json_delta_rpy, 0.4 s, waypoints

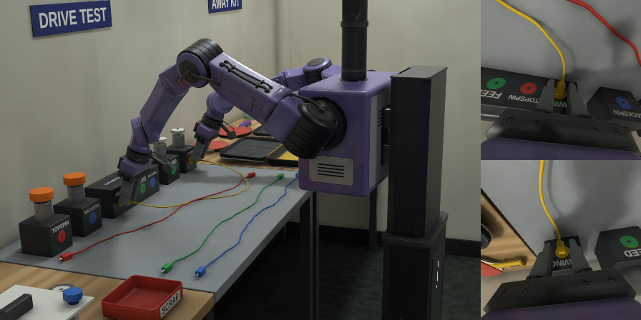R 701 -300 54, 43 5 -90, -13 99 -1, 34. L 646 161 51, 34 4 -94, -12 99 0, 26. Base. Camera -477 1552 622, 46 -85 -26, -88 -47 -3

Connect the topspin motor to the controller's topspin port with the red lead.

{"right": {"position": {"x": -39.4, "y": -1.9, "z": 28.9}, "rotation": {"roll": 0.0, "pitch": -0.1, "yaw": -3.7}}, "left": {"position": {"x": -30.4, "y": 21.3, "z": 32.4}, "rotation": {"roll": 0.0, "pitch": -0.1, "yaw": 1.9}}, "base": {"forward": 0.2, "left": 0.0, "turn_left": 0.0}}
